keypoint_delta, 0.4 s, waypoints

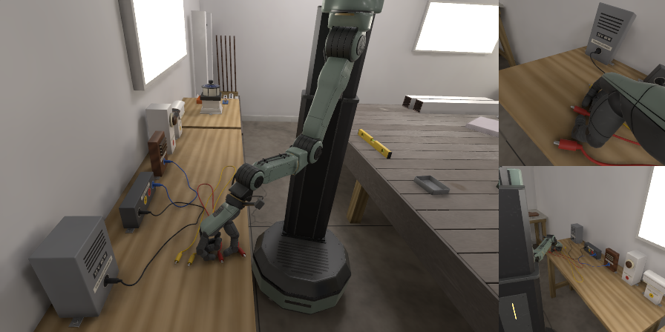R -63 629 551, 12 94 -32, -94 0 -35, 11, tips 22 35 128, 23 78 130, 8 52 90, -13 48 80. Base. Camera 627, 2 49 87, 100 -4 0

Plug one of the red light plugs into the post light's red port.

R500503500494500498507500503t500504500i501495500m499500500r500500500 B500500500
